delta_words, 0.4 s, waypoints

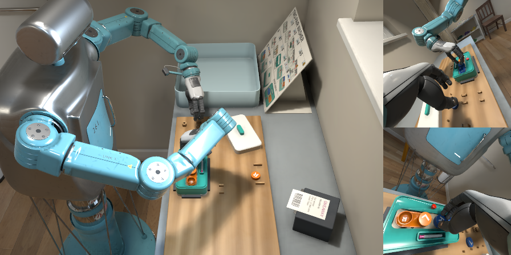R -47 973 902, -1 100 0, -83 0 56, 13, tips 15 33 125, 24 61 126, 6 61 125. L -35 938 1081, -1 97 -24, -38 22 90, 33, tips 15 -23 125, 24 -71 125, 6 -71 125. Base. Camera 1067, -3 68 73, 100 5 0

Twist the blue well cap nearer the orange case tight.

R right 1 down 7 ccw 22 close 1t500499500i500500500m500500500 L right 0 tipaway 0 open 1t500500500i500500500m500500500 B500500500
